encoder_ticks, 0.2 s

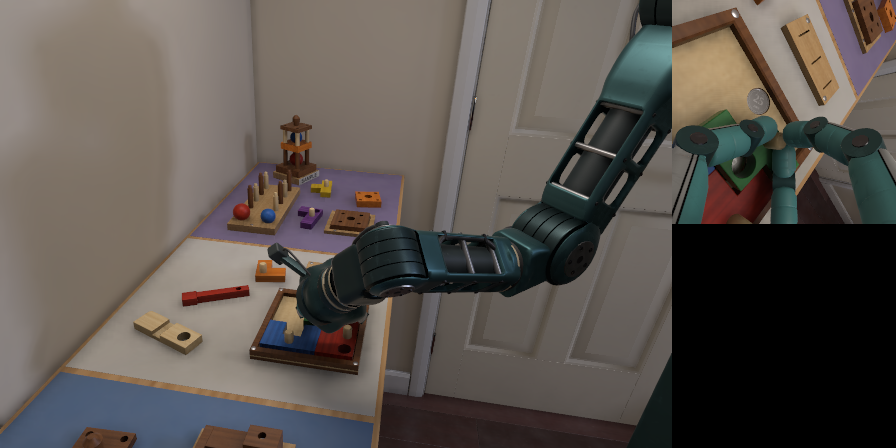R joints -84 20 86 -40 -85 162, 288 367 48, 63 -46 -62, -28 -89 36, 8, tips 0 -15 152, 7 4 149, -12 7 152. Torso joints 715. Base. Camera -198 695 477, 74 -49 -45, -54 -84 4
1090,2275,3023,1591,1079,3891,8,0,-15,152,7,4,149,-12,7,152,715,0,0,2048

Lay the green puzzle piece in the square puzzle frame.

1085,2273,3018,1589,1082,3899,0,0,-10,150,6,3,148,-7,2,149,715,0,0,2048
